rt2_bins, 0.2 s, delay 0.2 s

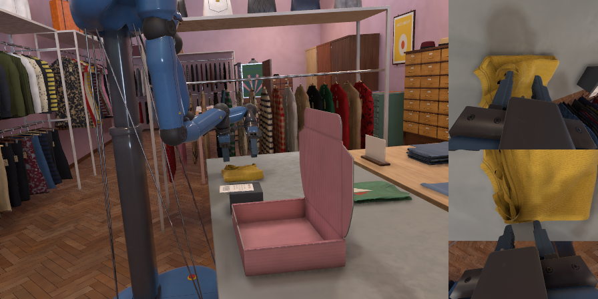R 296 102 93, 5 24 -97, 0 -97 -24, 36. L 435 132 92, -1 -48 -88, -3 -88 48, 36. Base. Camera 203 -1455 430, 5 98 -19, 100 -7 -7

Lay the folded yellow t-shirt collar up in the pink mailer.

0 127 116 127 127 127 128 154 128 114 128 136 127 123 150 128 128 128
